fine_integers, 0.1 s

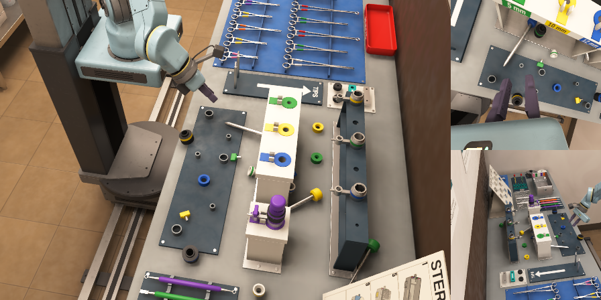R 419 -373 158, 62 5 -78, 45 -84 30, 24. Base. Camera 596 -1146 917, -11 62 -77, 98 18 0
41898,-37317,15755,27175,8210,9655,2442,0,0,0

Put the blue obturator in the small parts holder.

44647,-36609,12020,28376,3564,11260,2442,0,-19,0
